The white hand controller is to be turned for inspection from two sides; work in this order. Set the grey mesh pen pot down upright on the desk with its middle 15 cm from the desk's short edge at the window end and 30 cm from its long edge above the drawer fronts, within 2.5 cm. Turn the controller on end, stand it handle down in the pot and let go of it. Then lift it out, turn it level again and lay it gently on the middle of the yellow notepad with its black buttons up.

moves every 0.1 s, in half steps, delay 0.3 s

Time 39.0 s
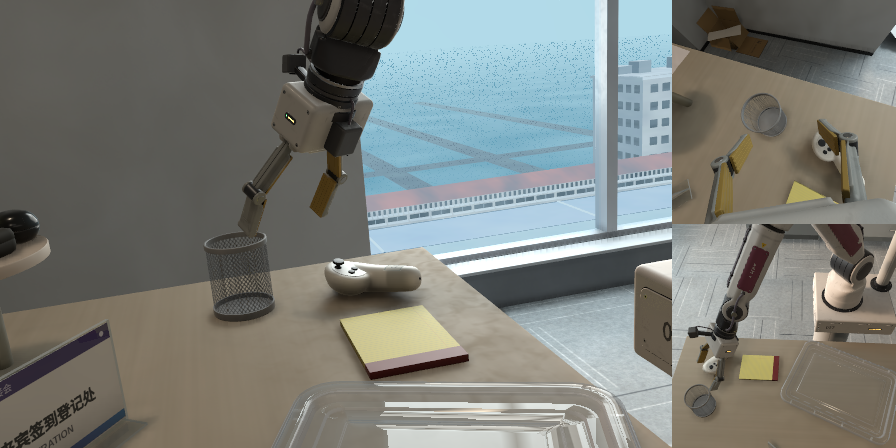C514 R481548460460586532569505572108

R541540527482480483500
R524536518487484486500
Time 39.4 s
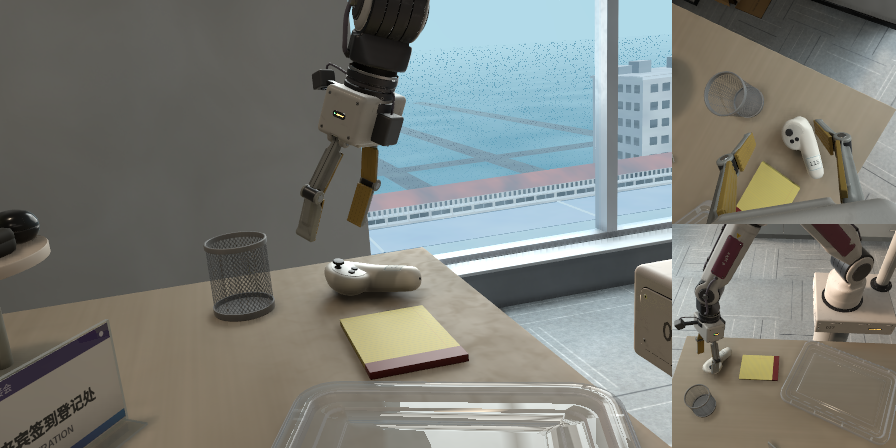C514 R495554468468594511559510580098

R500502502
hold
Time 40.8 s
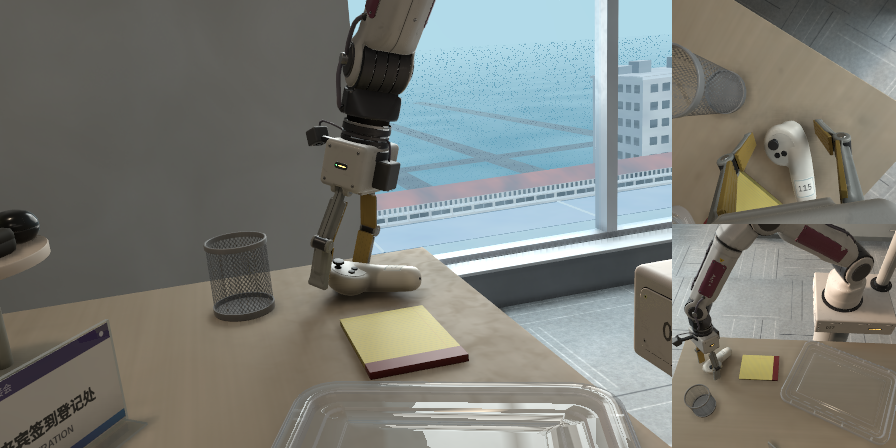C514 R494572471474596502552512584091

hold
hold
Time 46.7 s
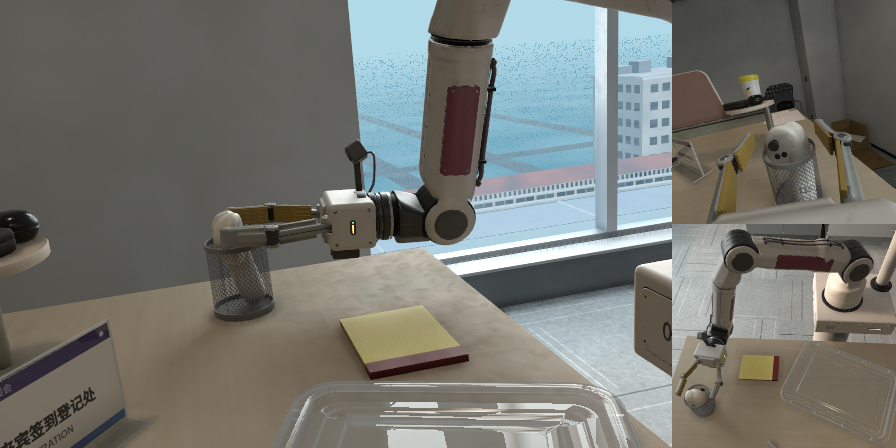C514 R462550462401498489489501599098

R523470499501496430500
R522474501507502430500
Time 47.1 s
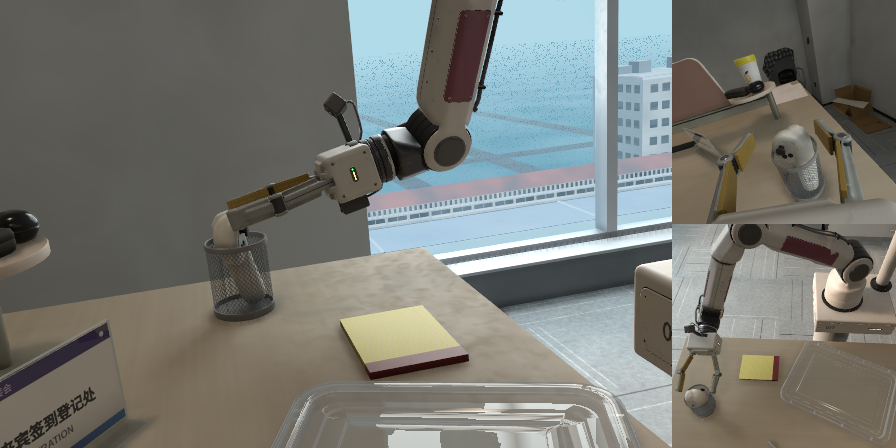C514 R465545461406528483485509598098

R516484504518514451500
R512488503517514463500
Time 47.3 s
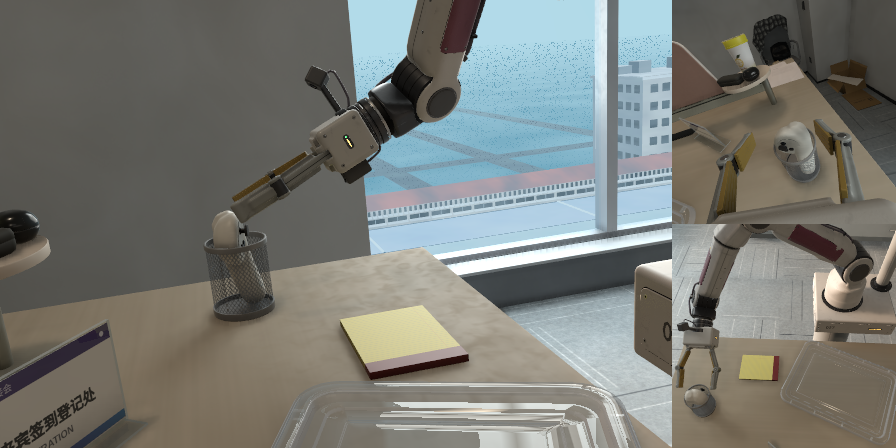C514 R467543461414548484487510599098

R505492503512508478500
hold
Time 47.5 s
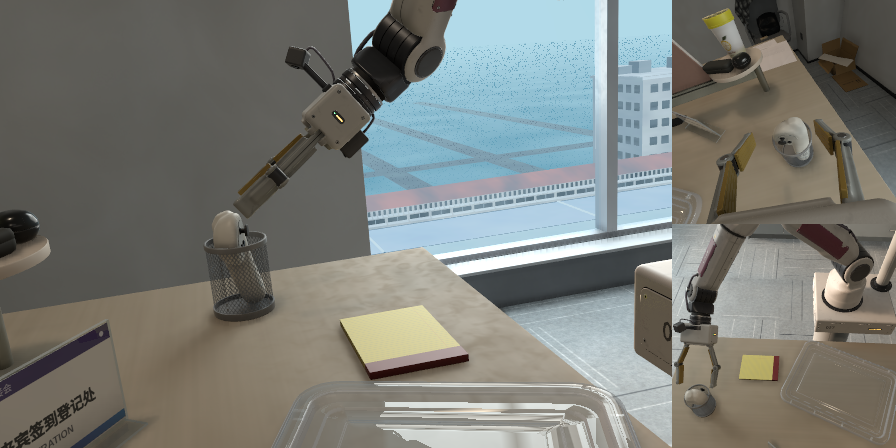C514 R468541461423563490492506600098

hold
R500502498
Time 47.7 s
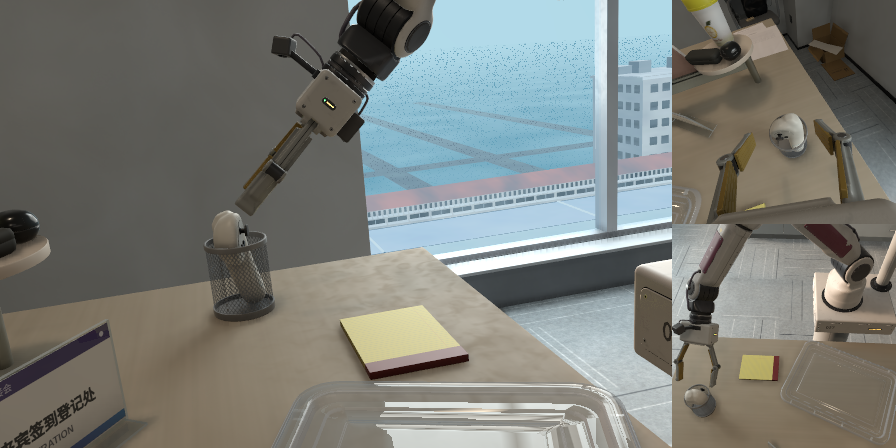C514 R469540462431572498497500600098

hold
hold
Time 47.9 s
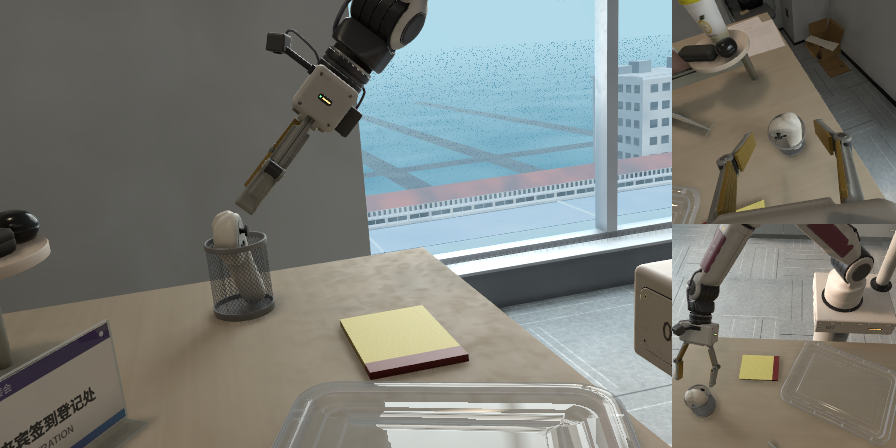C514 R469539462432573499497500600098

R480520499501502502500
R462540497501502504500
R451550496501502504500
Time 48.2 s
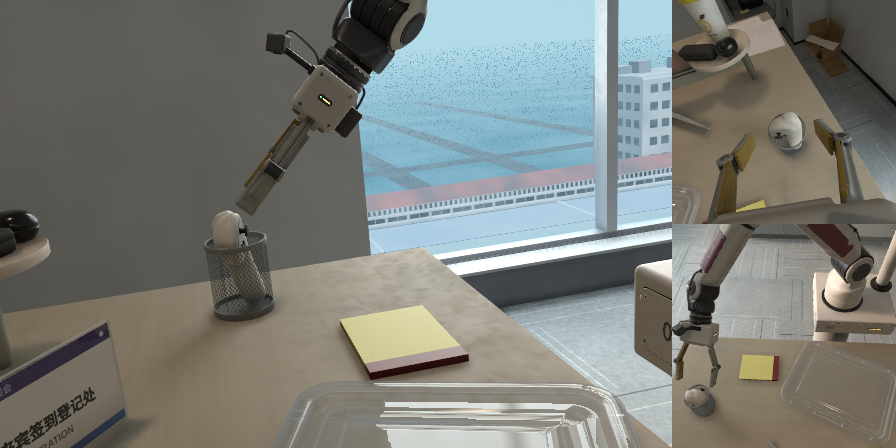C514 R469540462432573498497500600098

R461540501501502502460
R475524502501500502460
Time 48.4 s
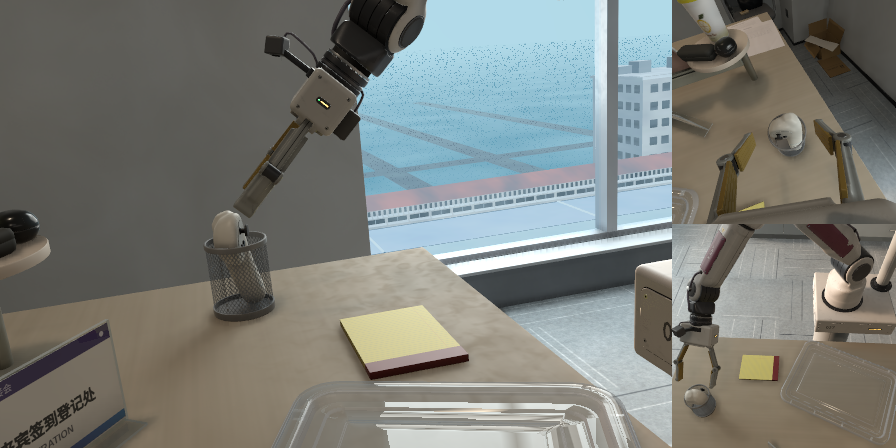C514 R466543461431572499498499600098

R488512499500500500460
R496504501
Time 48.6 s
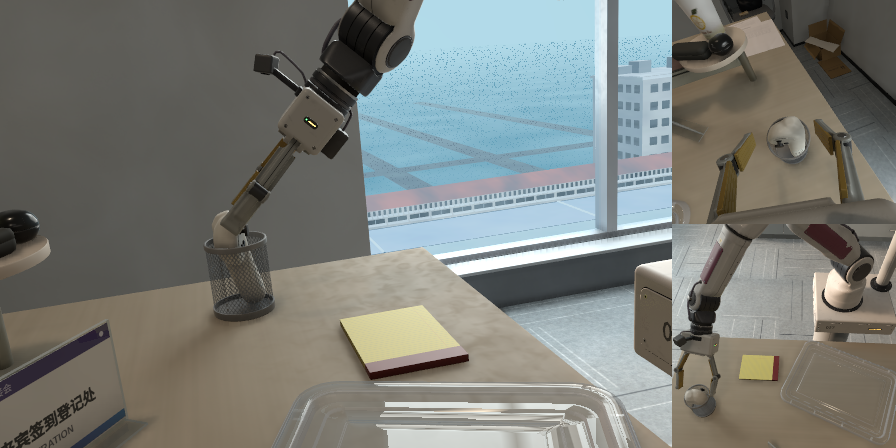C514 R462547461430572500498499600098

R498502500500500500461
hold
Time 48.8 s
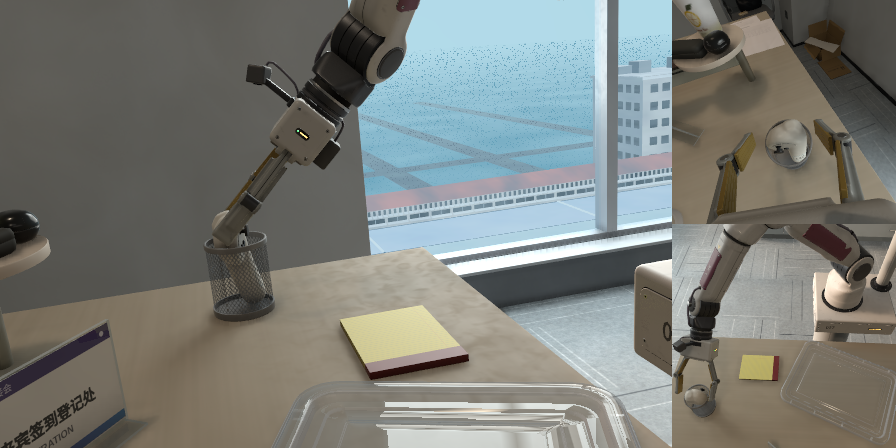C514 R461548461430571500498499600095

hold
hold
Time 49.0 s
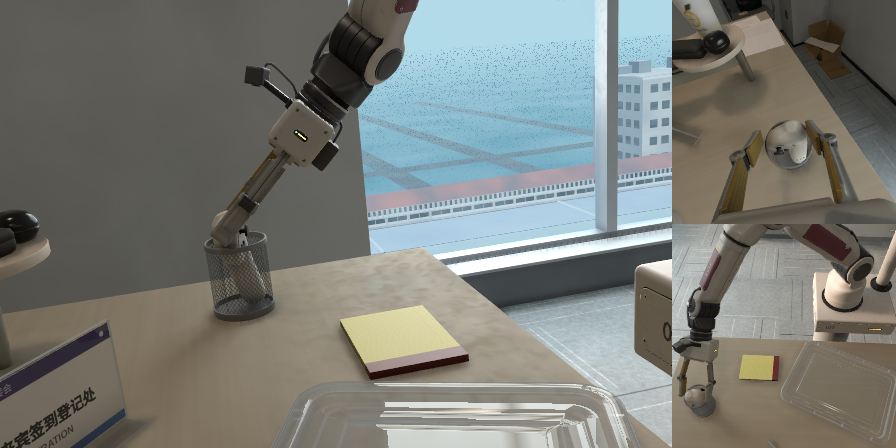C514 R461548461430572500498499600065

hold
hold
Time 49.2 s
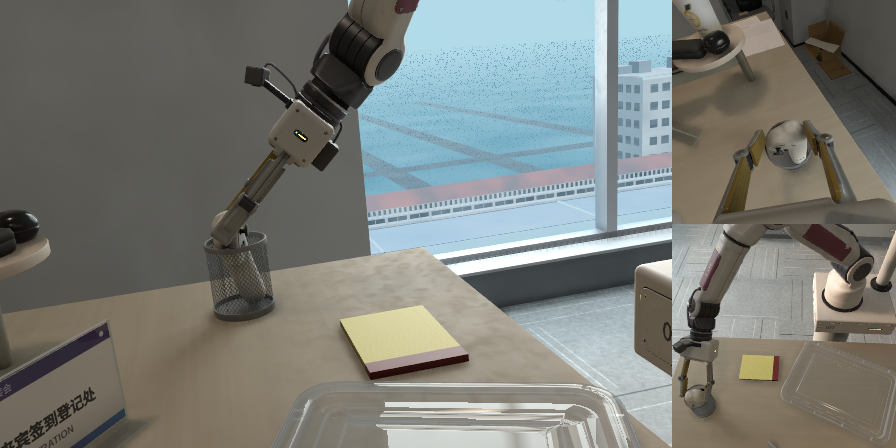C514 R461548461430571500498499600065

hold
R498472501
R494442500
R489402501500500502500
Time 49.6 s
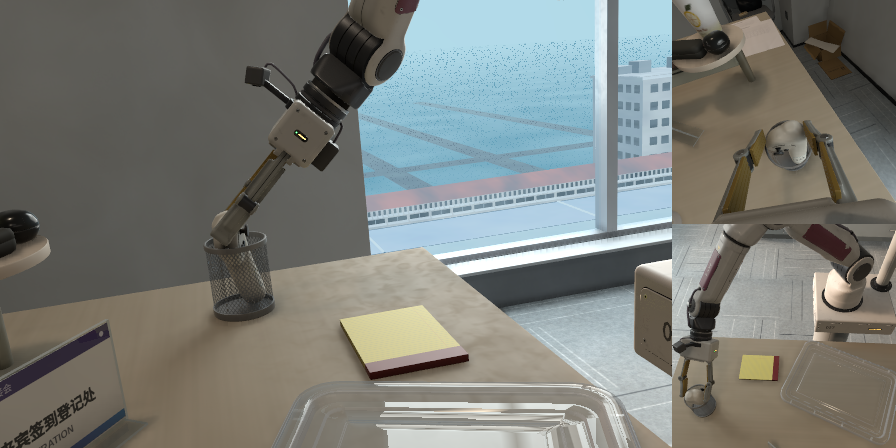C514 R461548461430571500498499600065

R487384501
R485374502498504501500
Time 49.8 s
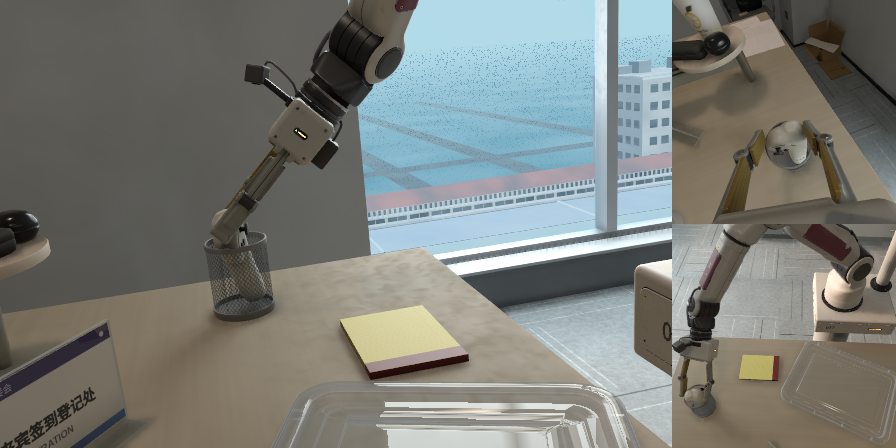C514 R460544461430571500498499600065

R485384502491510504500
R491420496472530512500
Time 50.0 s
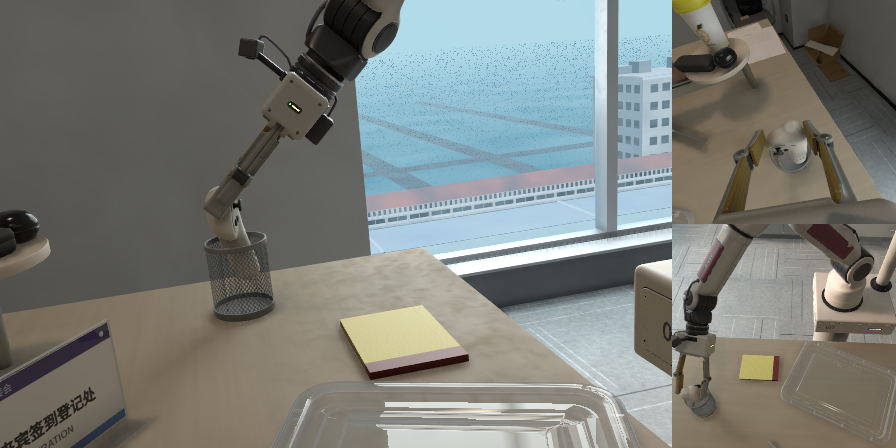C514 R459534461429571499498499600065

R498460491452548521500
R505494487436562525500
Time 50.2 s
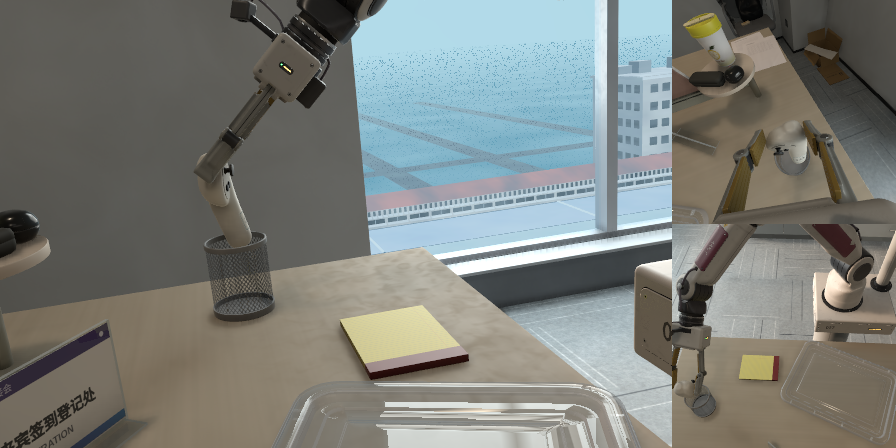C514 R458523462429571500501501600065

R510510484430566524500
R515520481429568522500
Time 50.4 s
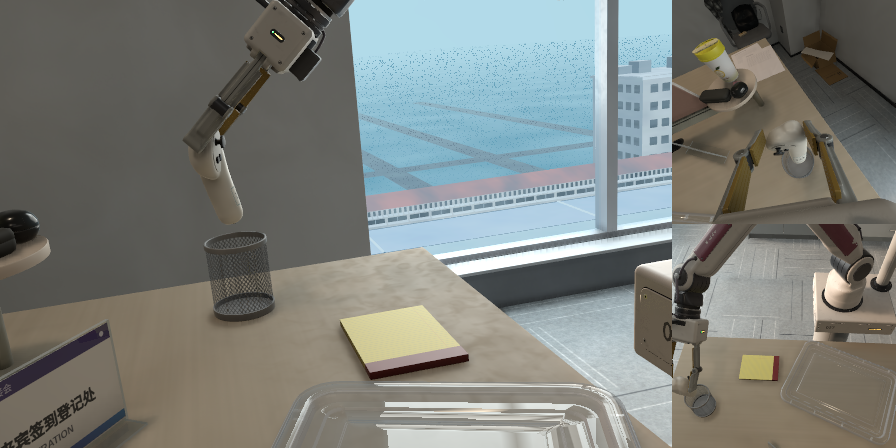C514 R458519461426567501514514598065

R518524478429568520500
R520528476429568520500
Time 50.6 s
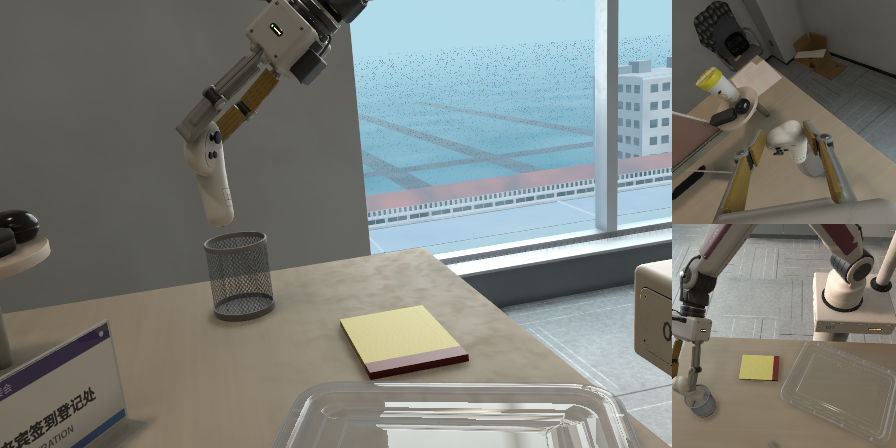C514 R458519459421561502531537588065

R523530473430568518500
R526534471430568518500
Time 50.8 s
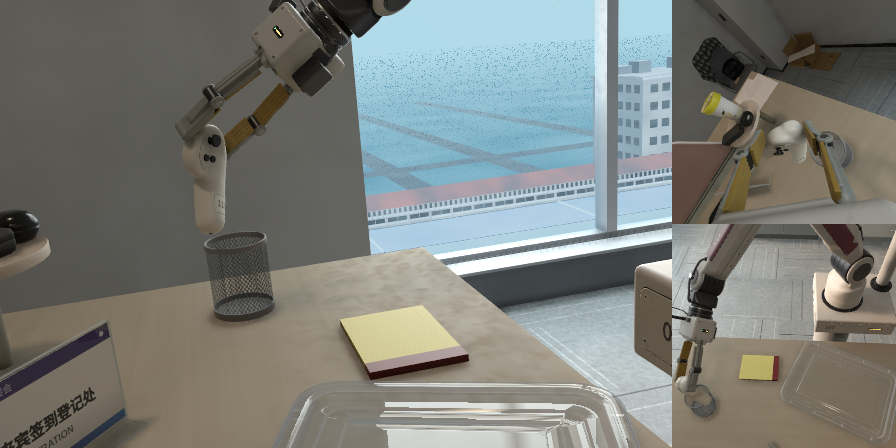C514 R459521458419558505542552574065

R529536468430570516500
R531540466432570516500
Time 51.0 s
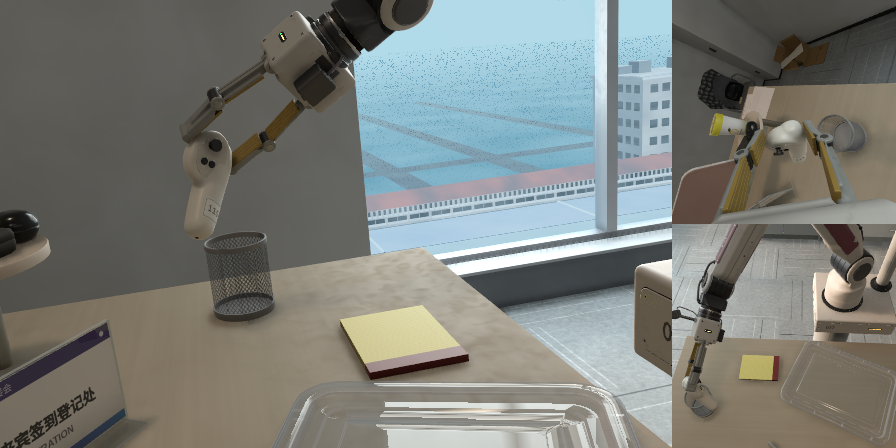C514 R462524455417555511554572543065

R535540465433572514500
R538542462435574515500
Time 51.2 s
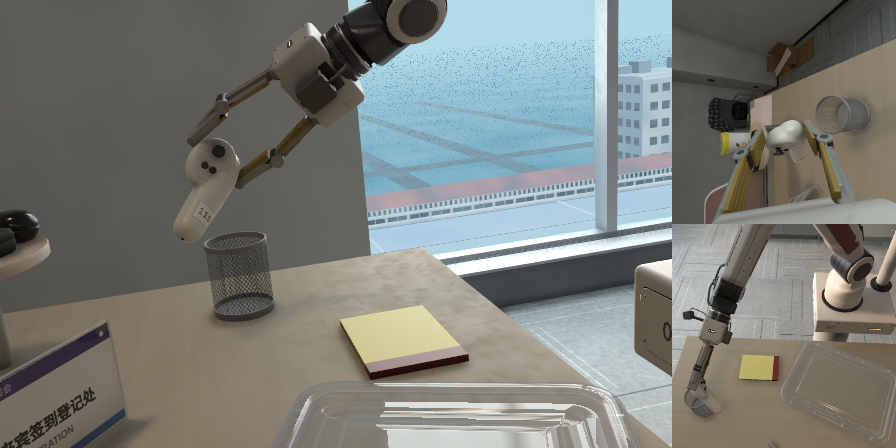C514 R464527453417554518556582514065

R543542461437574513500
R546546458441574514500
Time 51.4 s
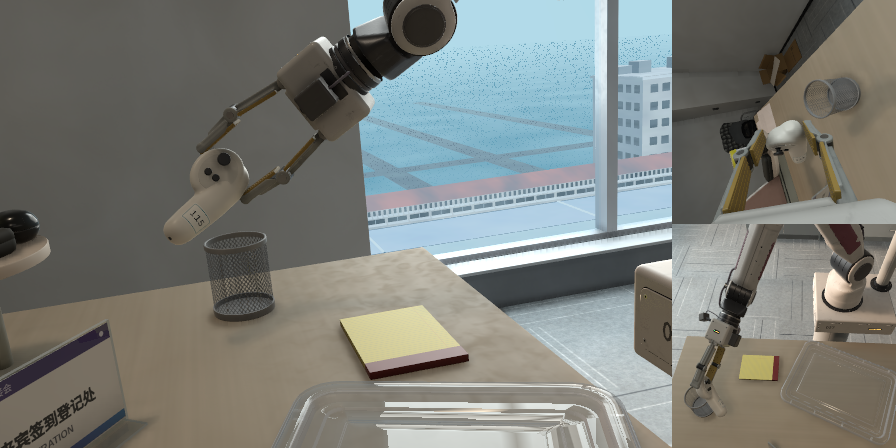C514 R467530450419554523554584491065

R546546458445574513500
R548546456450574512500
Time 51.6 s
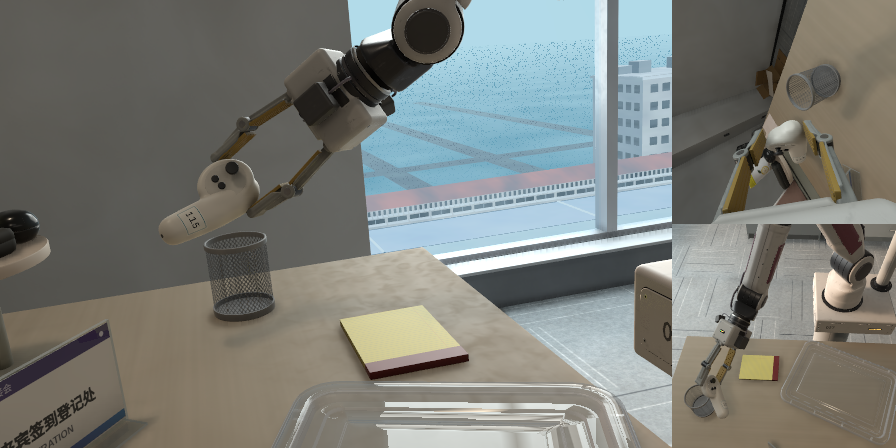C514 R470534447423556530545581462065

R550546455452574513500
R553546453455574514500
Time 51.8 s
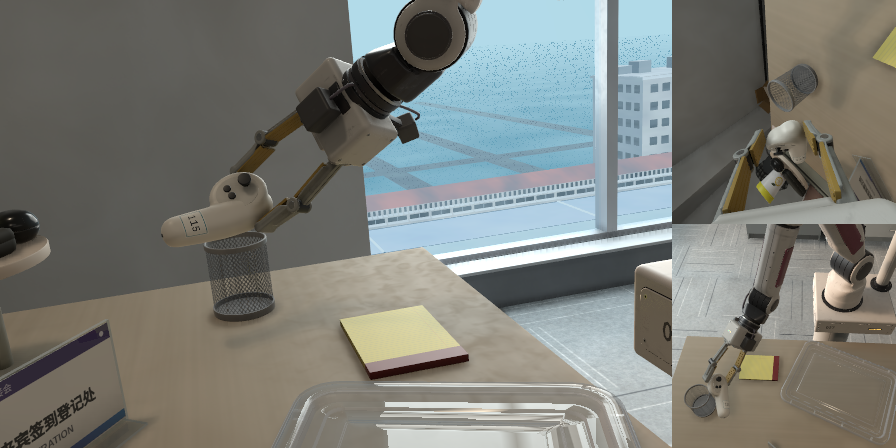C514 R475538443428559536530574439065

R555546452458576512500
R558546450462576513500
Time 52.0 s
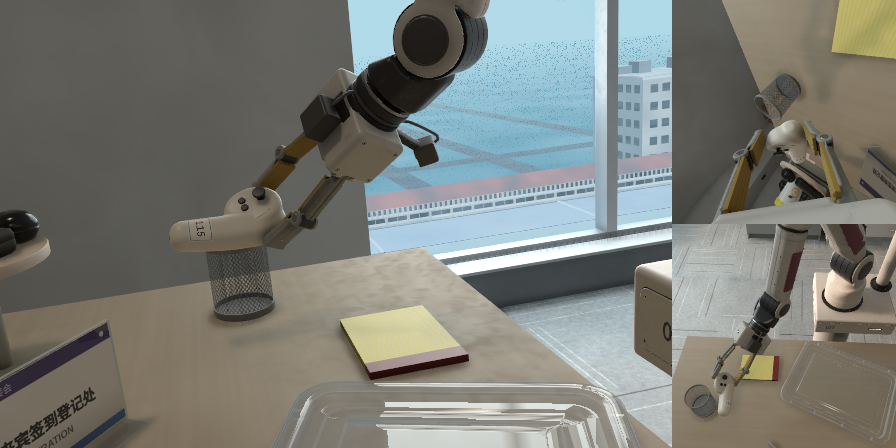C514 R480543438437564544506561421065

R558546448466578514500
R561546447470578513500
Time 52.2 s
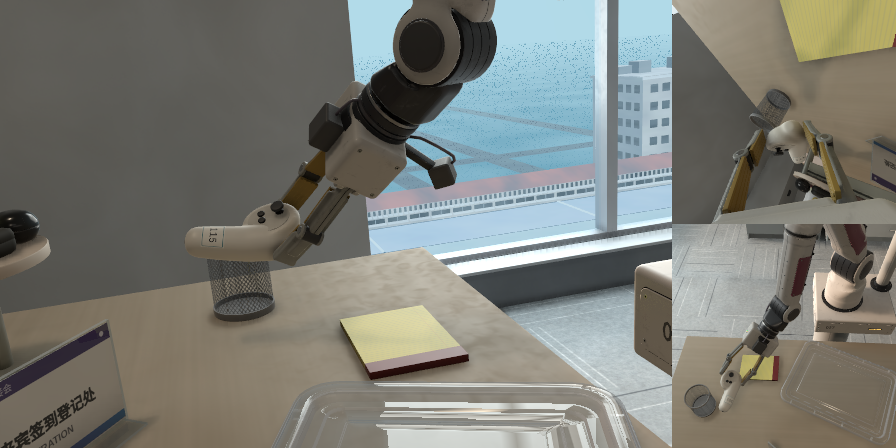C514 R484546435443567548490552415065

R561544447474580514500
R562542447476582515500
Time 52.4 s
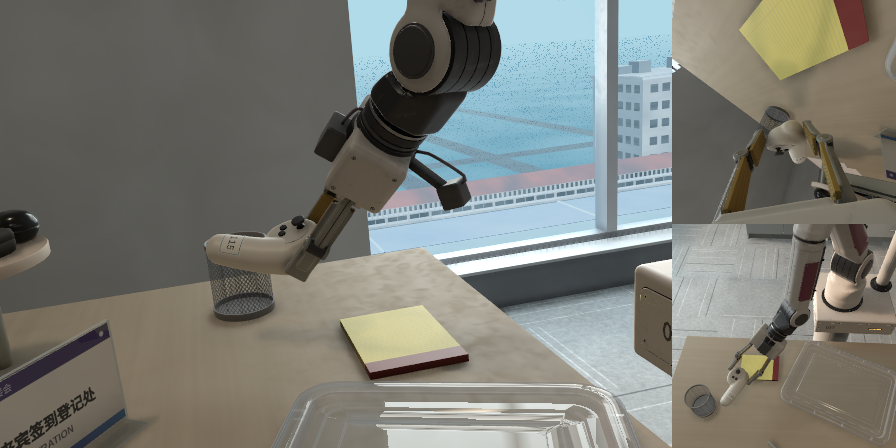C514 R489550430452571552467541415065

R562540447480584516500
R560538449482584516500
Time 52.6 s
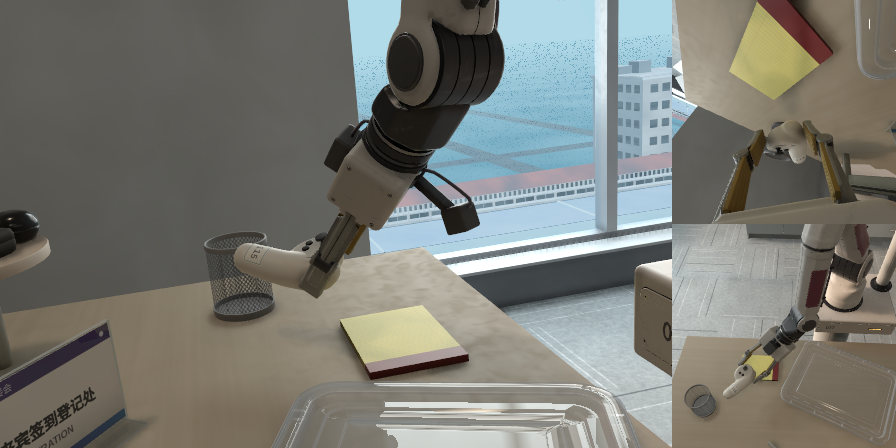C514 R494555426463574556445532422065

R550534457487578517500
R539528466490570516500
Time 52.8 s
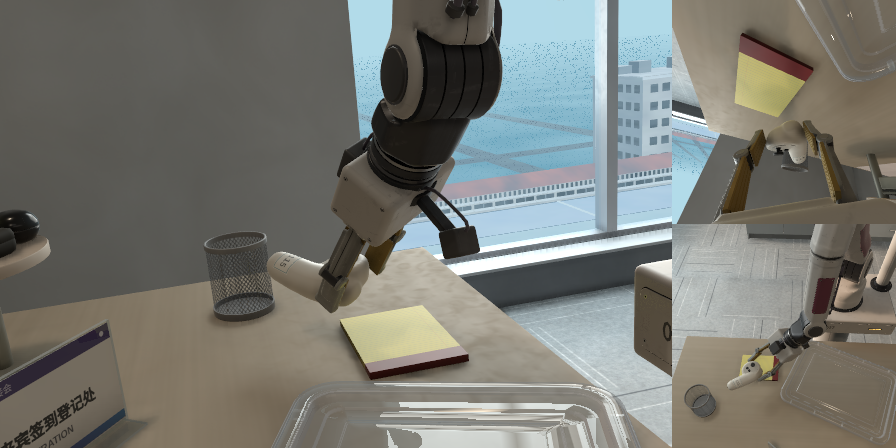C514 R502559420477577559421521442065

R528520478494558515500
R518512486495546513500
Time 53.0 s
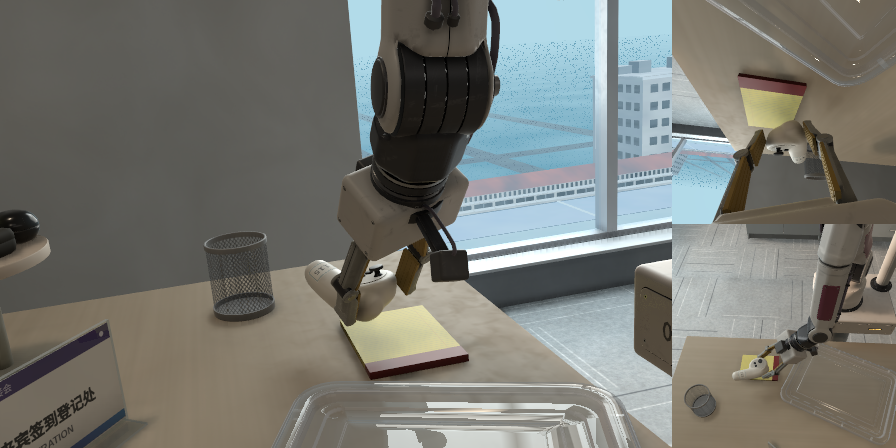C514 R506562417486579560411516458065

R508506494498528510500
hold
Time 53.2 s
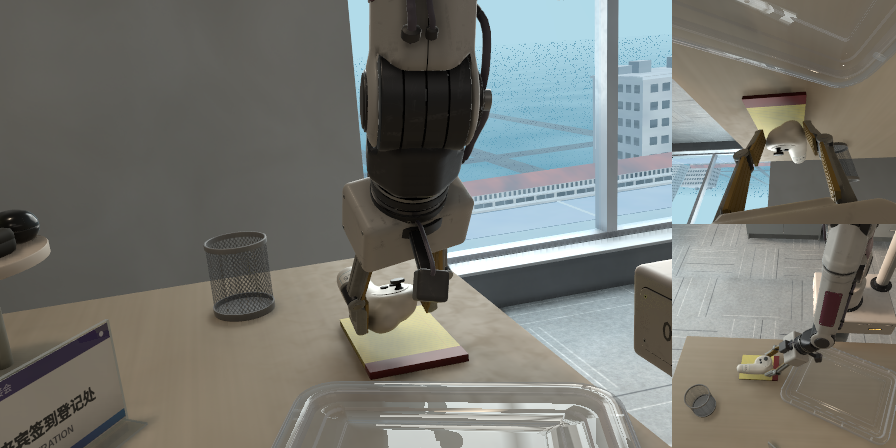C514 R509564414495580560403511478065

hold
R500498500
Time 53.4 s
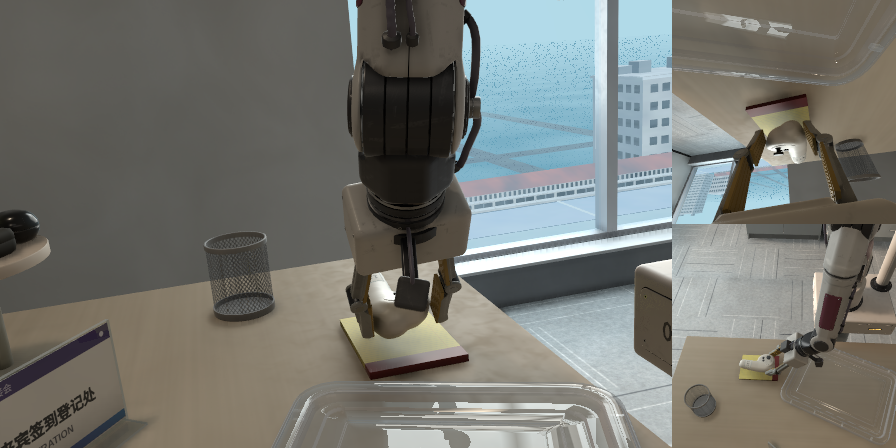C514 R511565413500581559401506491065

hold
R500500500
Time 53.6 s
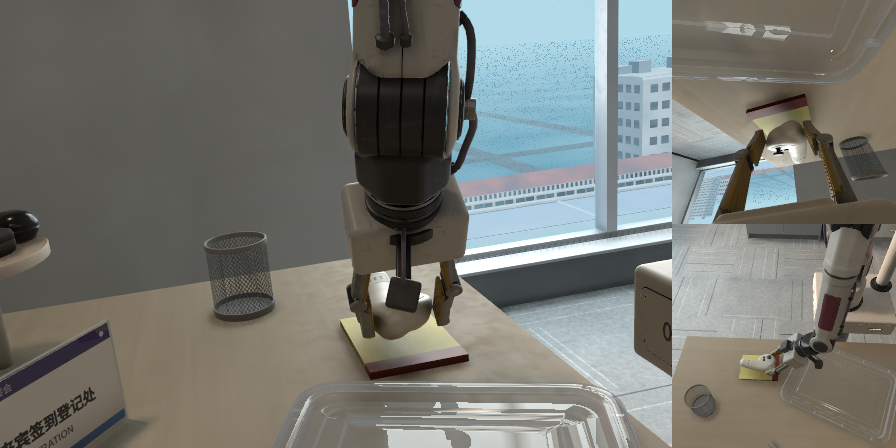C514 R511565413500581559400505494065

R500508498498500501500
R502514499496502501500
R502518499496502501500
R500518498
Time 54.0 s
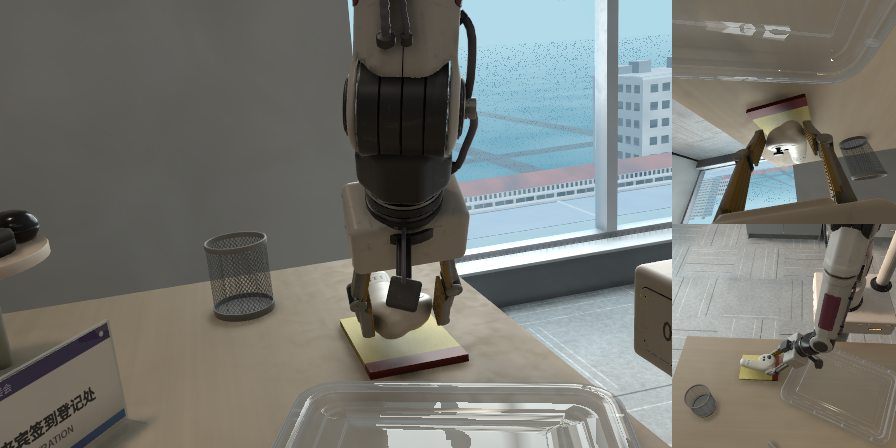C514 R511565412500581559400505494065

R500516498
R500512498
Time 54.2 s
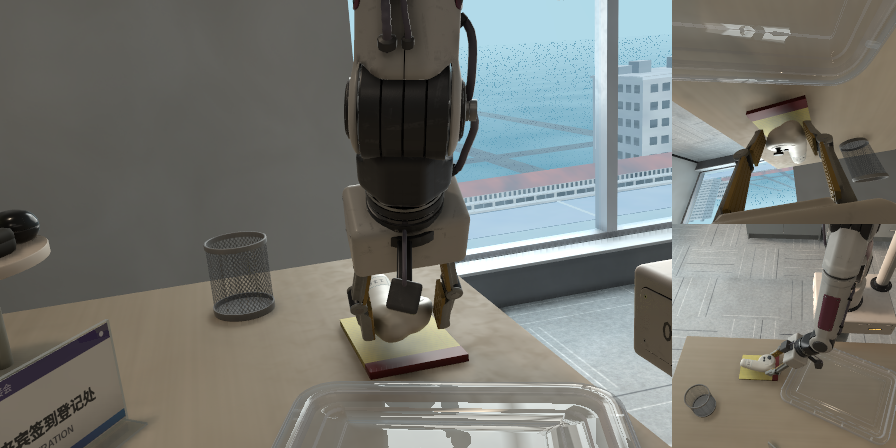C514 R511567412500582558400505494065

R500506500
hold
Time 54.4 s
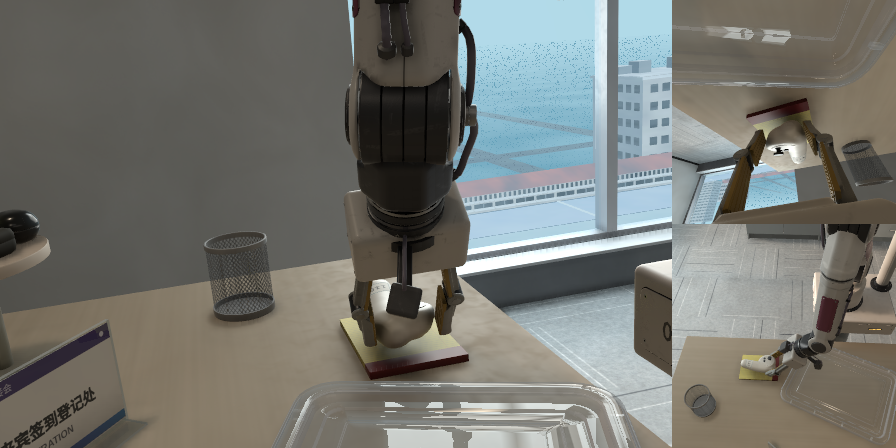C514 R511568412501582557400504495065

hold
R500500500500500500533
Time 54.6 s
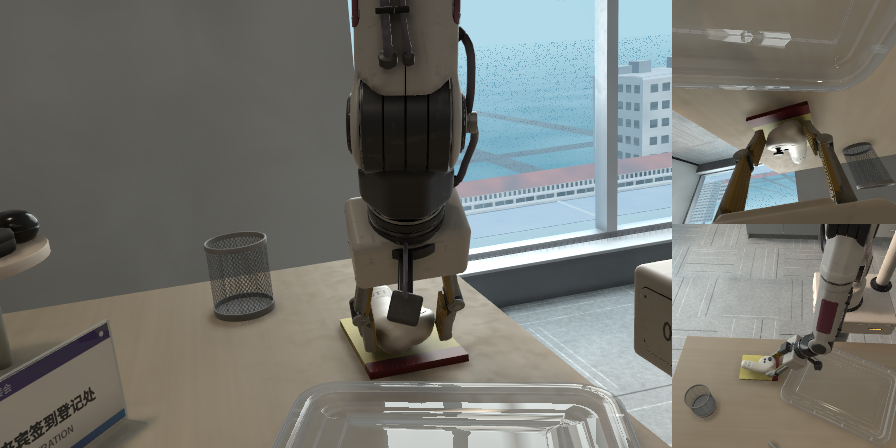C514 R511570412501582557400504495065

hold
hold
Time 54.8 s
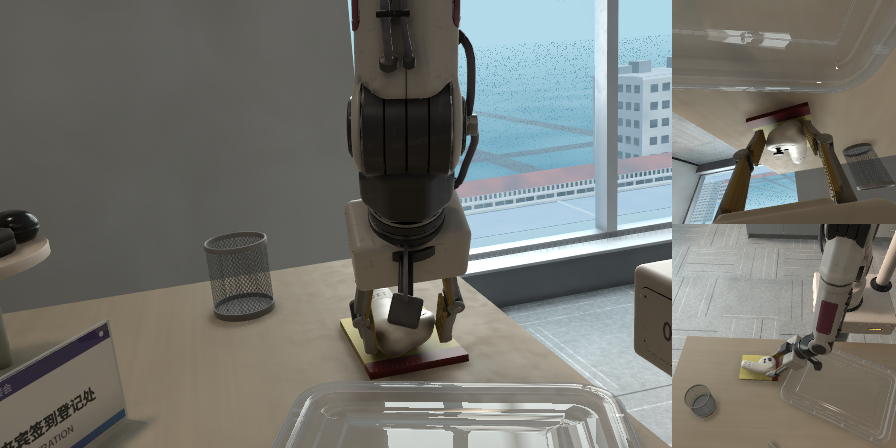C514 R511570412500582557400504494065

R500500500
hold
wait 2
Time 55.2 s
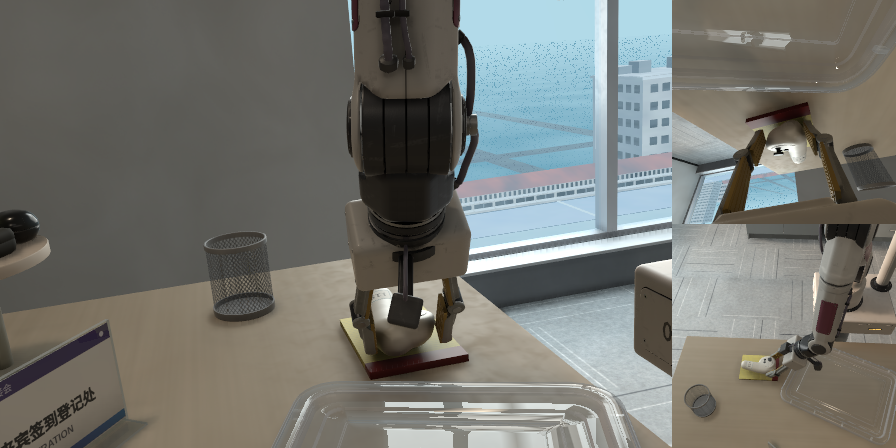C514 R511570412500582557400504494069

R500486492
R499464479
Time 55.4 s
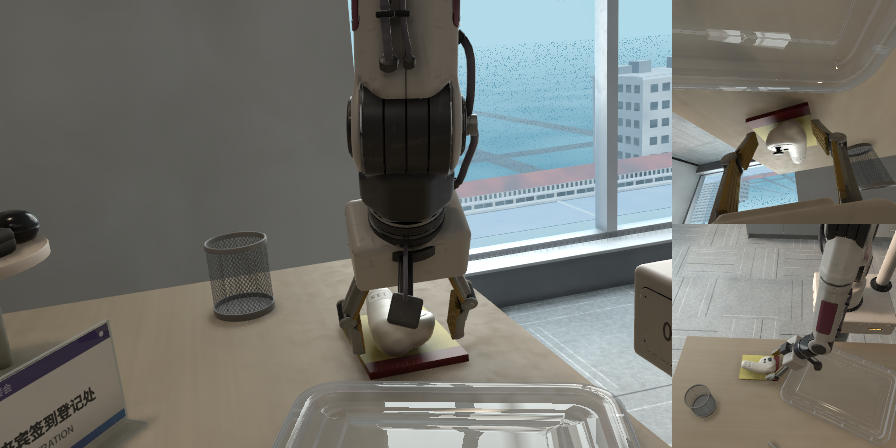C514 R511570412500582557400504495098

R499438469
R498422465502498499500
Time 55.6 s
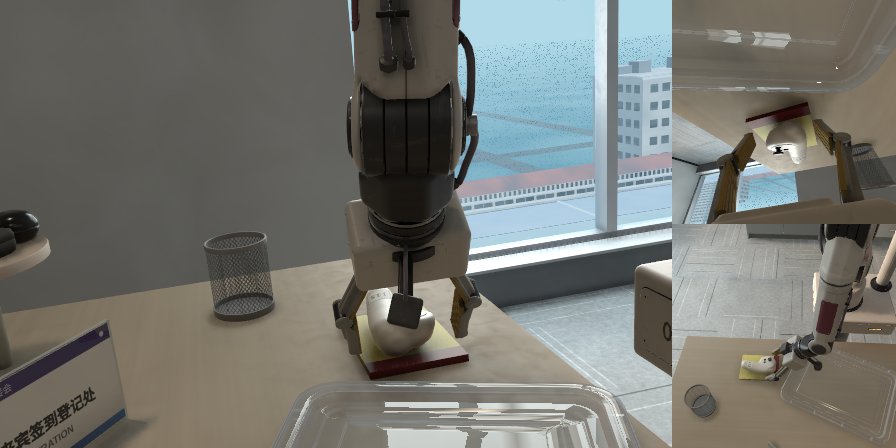C514 R511570412501582557400504495098

R500416467
R501420471500500498500
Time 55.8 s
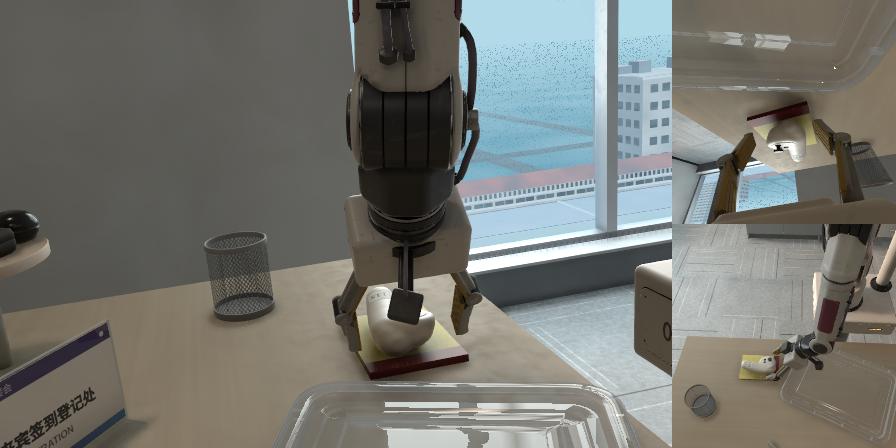C514 R511566410500582557400504494098

R501430478498502500500
R499440481498502501500
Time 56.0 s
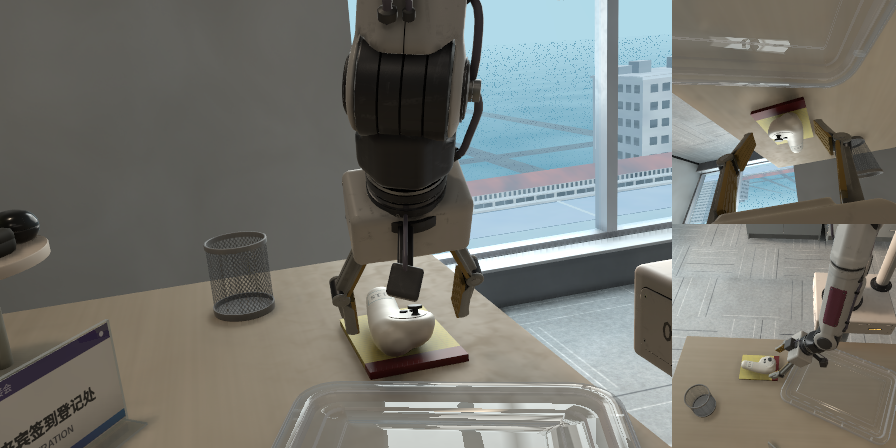C514 R511561408500582557400504494098

R499456487498502501500
hold
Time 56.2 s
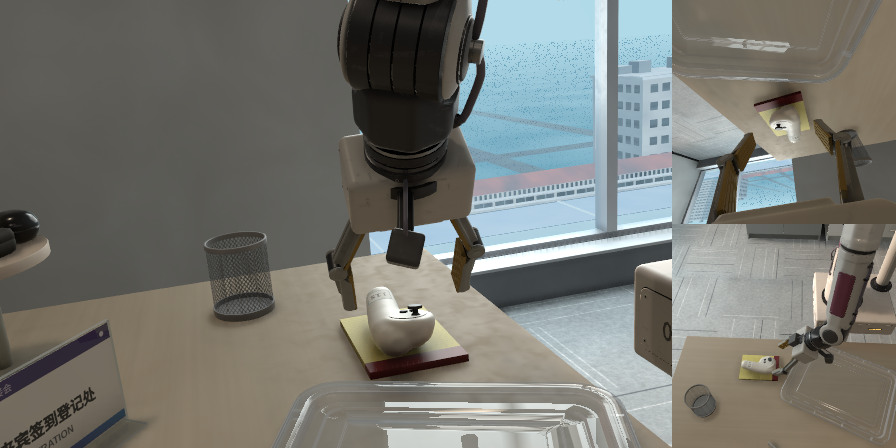C514 R511553405500582558400505493098

hold
hold
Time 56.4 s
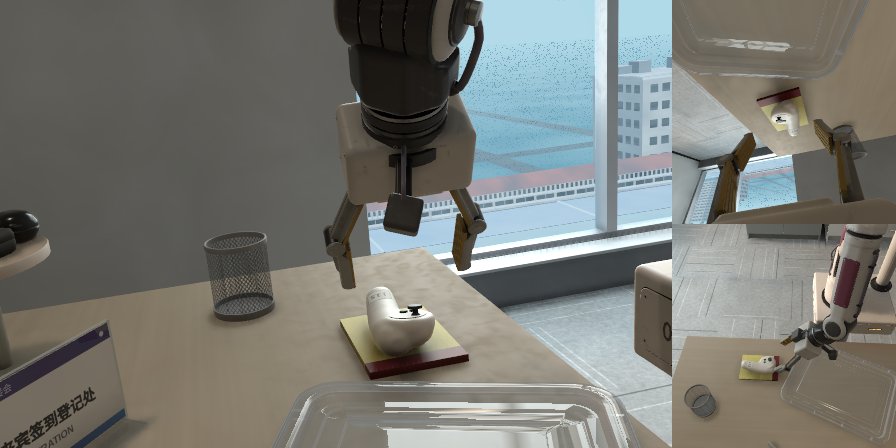C514 R511546403500582557400504494098

hold
hold
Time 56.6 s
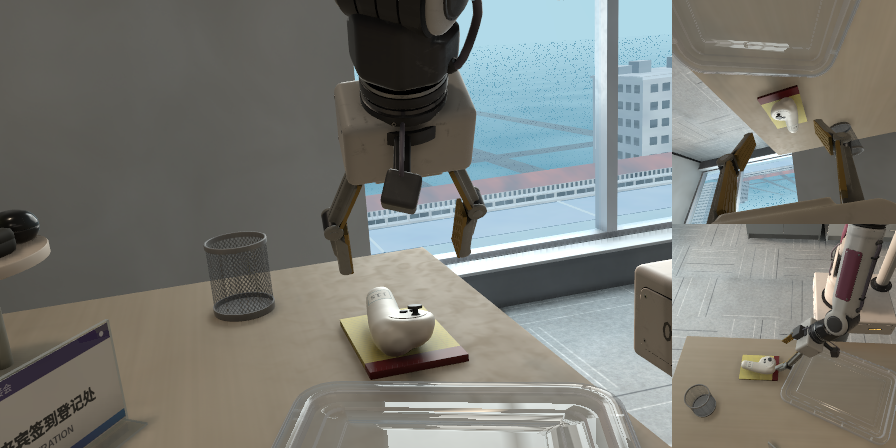C514 R511544402500583556400504494098

hold
hold
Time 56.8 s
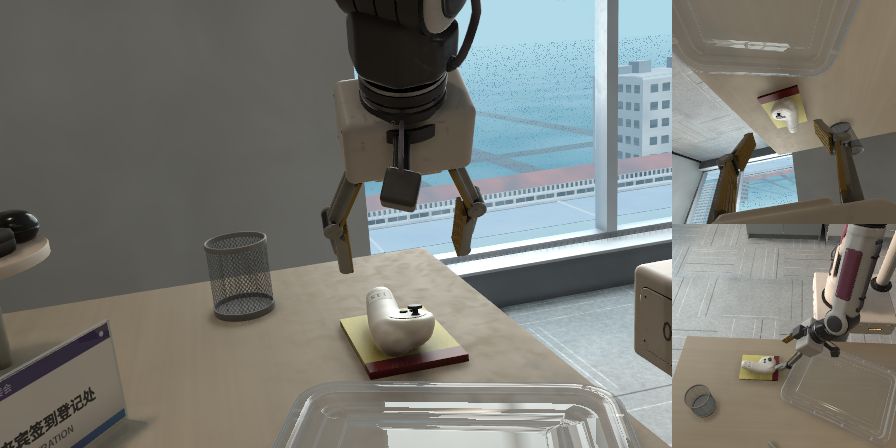C514 R511544402500583556400504494098

hold
hold
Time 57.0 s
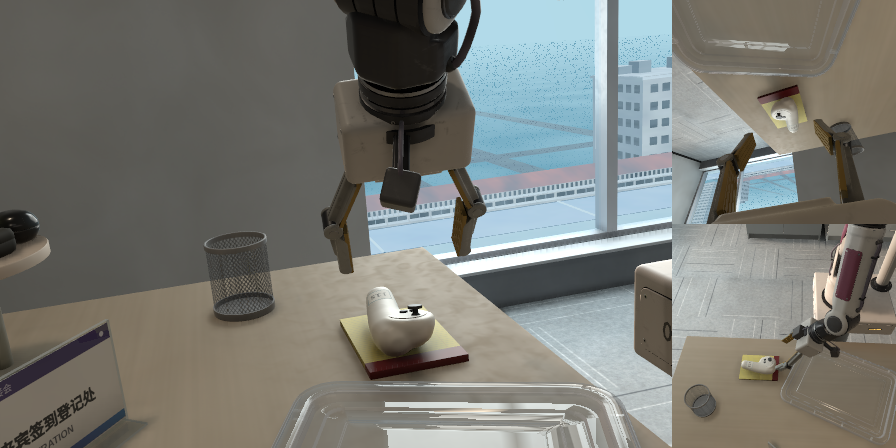C514 R511545402500583556400504494098

hold
hold
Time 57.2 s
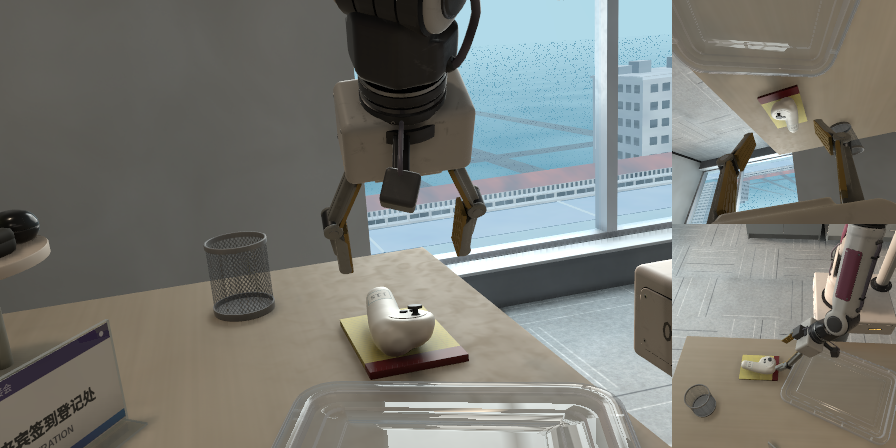C514 R511545402500583556400504494098

hold
